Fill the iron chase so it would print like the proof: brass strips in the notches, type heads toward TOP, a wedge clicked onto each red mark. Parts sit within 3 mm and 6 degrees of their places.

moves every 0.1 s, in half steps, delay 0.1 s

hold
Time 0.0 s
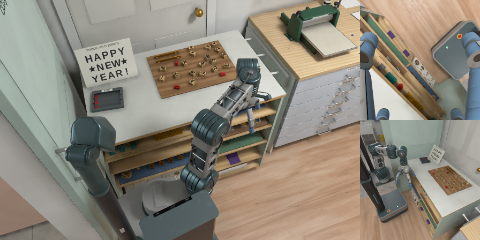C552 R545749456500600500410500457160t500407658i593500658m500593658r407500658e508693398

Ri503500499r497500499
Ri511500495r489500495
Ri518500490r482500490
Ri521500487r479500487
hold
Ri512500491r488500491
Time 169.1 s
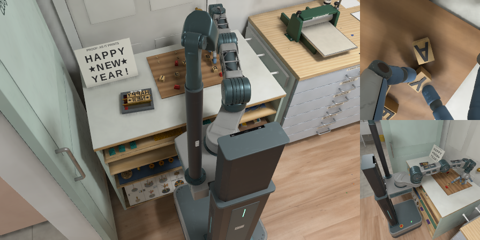C552 R532792616500600500600500498026t500477657i623500639m500521656r377500639e538725544

Rt500499500i501500499m500502500r499500499
hold
Rt500505500m500496500
Rt500505500m500496500
Rt500505500
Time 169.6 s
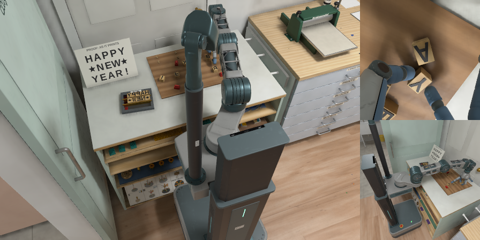C552 R532792616500600500600500497023t500479657i624500638m500521657r376500638e538725544

Rt500505500m500496500
Rt500503499i499500501m500496499r501500500
Rt500507496i496500504m500488494r503500503
Rt500512493i493500506m500480489r507500506
Rt500513493m500478488
R500498500t500513493i493500505r507500505
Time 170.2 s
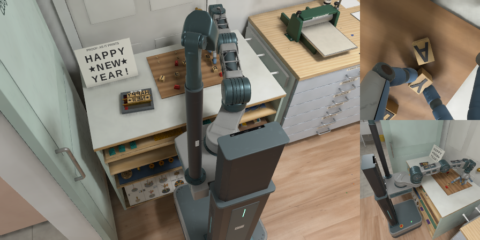C552 R532792616500600500600500497019t500482657i620500642m500519657r380500642e538725544

R500492500i493500505r507500505
R500478500i493500505r507500505
R500458500503500499500i493500505r507500505
R493452492503494499500i493500505r507500505
R481466479503482499500i493500504m500478488r507500504
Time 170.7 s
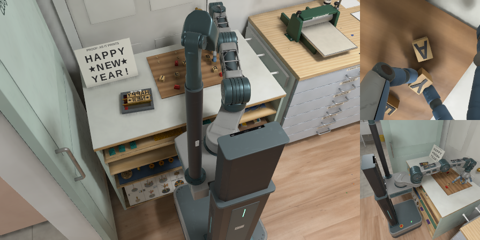C552 R531786616500600502600500498018t500482656i610500649m500519657r390500649e538721543

R462480460500462500500i493500504r507500504
R439484438498440499500r507500504
R420484419496424498500i495500503r507500503
R409488409498414499500e482460437
R407494406497410501500
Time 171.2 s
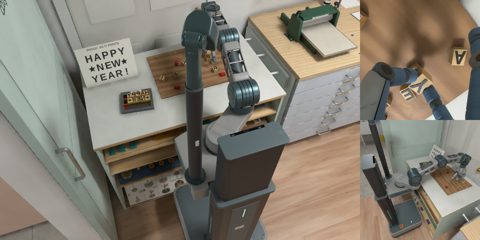C552 R517781601500600501589499545018t500482656i601500655m500519657r400500655e536709529

R407498404497410501500
R407500406497410501500
R405500405498410499500
R407500406498410499500e467480450
R407500406498410499500e468488452
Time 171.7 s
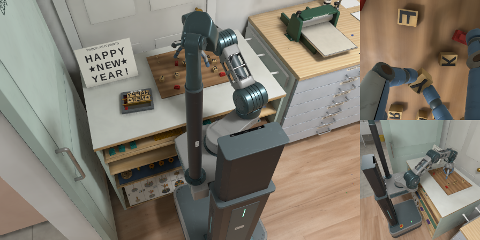C552 R492781576500600501526499596018t500482656i599500655m500519657r402500655e528701514

R408500407497410501500e467490459
R407498406497410501500e464488461
R407500406500410500500
R407500406500410500500
R407500406498410499500
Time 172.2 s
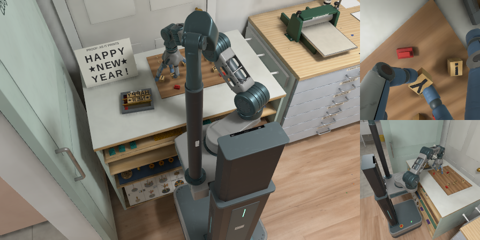C552 R468781551500600501446499584018t500482656i599500655m500519657r402500655e518698502

R407500406498410499500
R407502408499412502500e454508472
R410502407499412502500
R419510416500420500500
R428520430500432500500
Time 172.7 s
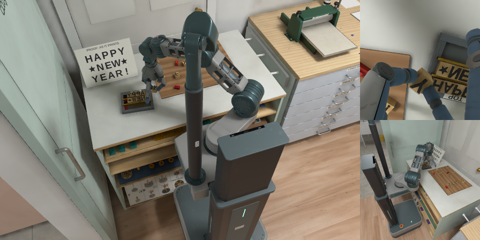C552 R444781526500600500402500518018t500482656i599500655m500519657r402500655e505699495

R447524449500450500500
R468522466499468502500
R483514480499482502500
R493506492
hold
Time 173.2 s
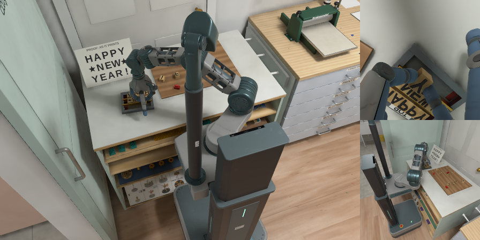C552 R433786516500600500401500484018t500482656i599500655m500519657r402500655e499701493

hold
R502500501500500500500
hold
Rt500512494i501500499m500477487r500500501
hold
R498508499500502500500
R498516499i498500501r501500500
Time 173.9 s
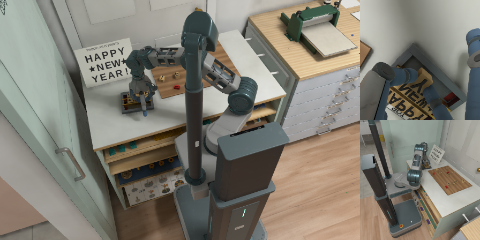C552 R433786516500600500401500484018t500482656i600500655m500519657r402500656e499701493

R498520499
R500516500
R501510503
R500506504
R501508503
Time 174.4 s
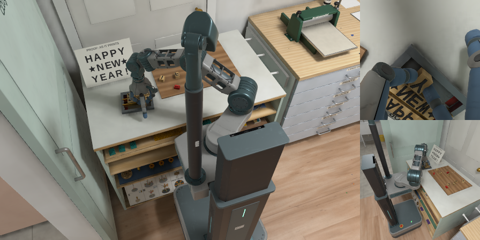C552 R433790516500600500401500484018t500482656i598500656m500519657r403500656e498703494

R500510500
R500512500
R500514500
R501512498
R501508498
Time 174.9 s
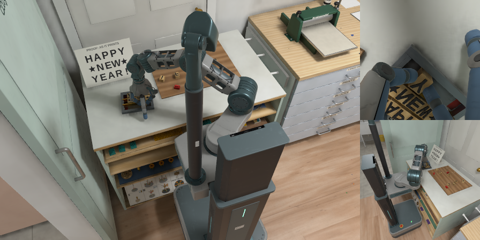C552 R433793516500600500401500484018t500482656i598500656m500519657r401500655e497704494

hold
hold
R498498499500500491500t500509496m500483491r502500501
R496494500503498481500t500503499m500494497r501500500
R491490500505496469500t500499500m500501500r501500500
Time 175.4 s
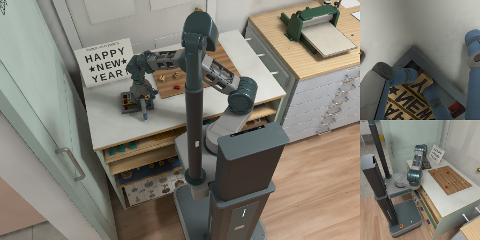C552 R433793516504600501401504484019t500481657i598500656m500519657r401500655e494705494

R492486498506498461500t500497500m500503500r499500500
R504488497506500465500m500503500r499500500
R519492498505500476500
R530496502505500487500t500499500i505500498r496500498
R531498505t500498500i514500492m500501500r487500492
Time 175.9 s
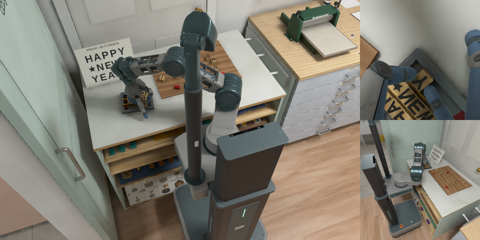C552 R435791516529596505406529484025t500478657i598500656m500523657r400500655e480704492

R521500504i515500491m500501500r485500491
R513498502i513500492r486500491
Rt500499501i511500491m500501501r489500492
Ri509500493r492500494
R496492500
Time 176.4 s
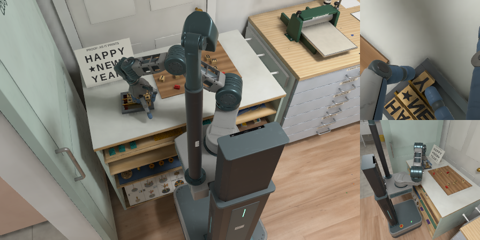C552 R439791517530595506406531484030t500476657i617500644m500525658r382500643e482703492

R491482500500502500500i503500497
R503476508500506504500i502500498r499500499
R525472522501514512500i502500498r499500499e553490507
R558466545503528521500i502500498r498500498e597492511
R582464564503540529500i502500498e628484513
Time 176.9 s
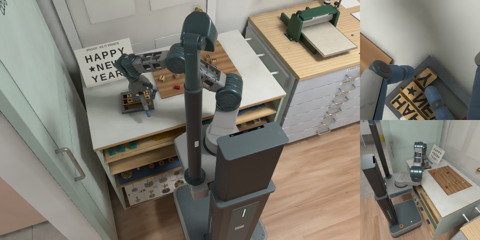C552 R442785520525597504404525491030t500476658i622500640m500524658r378500640e492701494

R595472577503546530500e637478513
R601486580501550530500e626486512
R602494583499552524500
R602498581498552517500
R602500583498550508500
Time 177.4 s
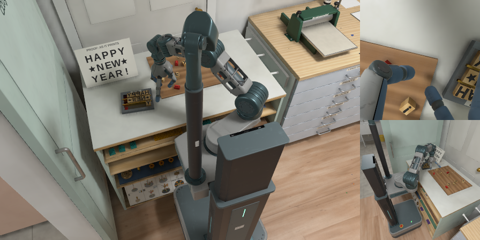C552 R466780540502600501406502535030t500476658i624500638m500524658r376500638e522697497

R599500584498550504500
R600500582500552500500e547508526
R600500582500552500500e546514528
R600500582500552500500e540518536
R599500584500550500500
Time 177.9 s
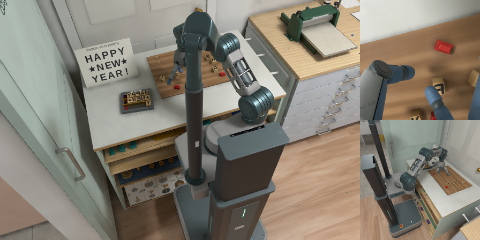C552 R493781562500600500432500574030t500476658i624500638m500524658r376500638e534699506

R600500582501550498500
R598502581501550498500
R596502580500550500500
R594504576502550501500e535528547
R581512566503542499500e527534540
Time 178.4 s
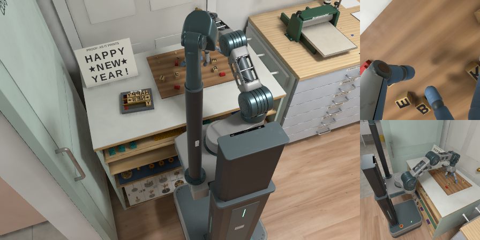C552 R519781584499600499473501596030t500476658i624500638m500524658r376500638e544704518

R565518553501534498500
R544518538501524498500
R527516522503514499500
R511508510502506501500
R505502503
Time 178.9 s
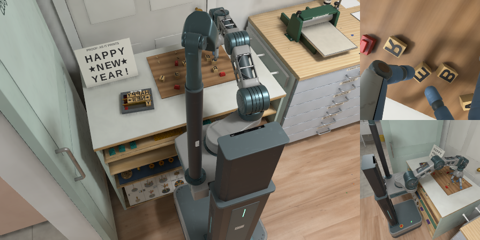C552 R532785594500600500497500600030t500476658i624500638m500524658r376500638e547710525

hold
hold
hold
R494510499
R489522499501498498500
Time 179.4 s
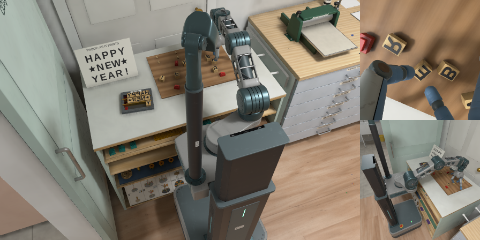C552 R532786595499600500497500600030t500476658i624500638m500524658r376500638e547710525

R492530498
R496532498
R500524500
R500514500
hold
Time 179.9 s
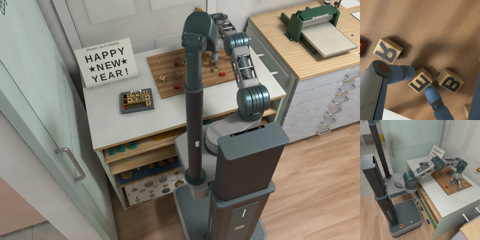C552 R531792595500600500496500600030t500476658i624500638m500524658r376500638e546712525

hold
hold
Rt500506500m500494500
hold
Rt500506500m500494500
Rt500502499m500498499
